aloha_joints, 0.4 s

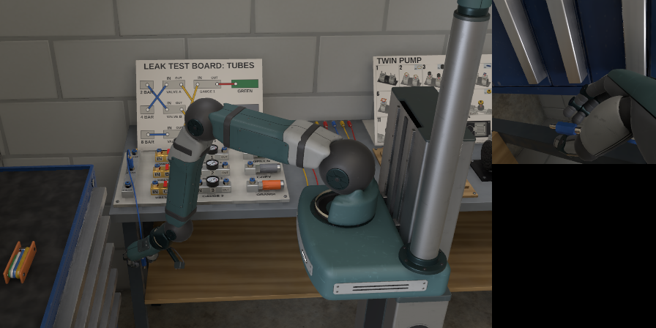R joints 32 79 91 -37 -49, 547 -325 653, 2 -55 -83, 100 9 -3, 26, tips 15 27 124, 24 68 125, 6 68 125. Torso joints 673. Base. Camera 335 1037 1797, -5 -85 -52, -100 6 0
[0.561, 1.386, 1.583, -0.642, -0.861, 0.27, 0.015, 0.027, 0.124, 0.024, 0.068, 0.125, 0.006, 0.068, 0.125, 0.673, 0.000, 0.000, 0.000]

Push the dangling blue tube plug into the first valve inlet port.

[0.561, 1.384, 1.580, -0.625, -0.872, 0.20, 0.015, 0.033, 0.124, 0.024, 0.063, 0.125, 0.006, 0.063, 0.125, 0.673, 0.000, 0.000, 0.000]
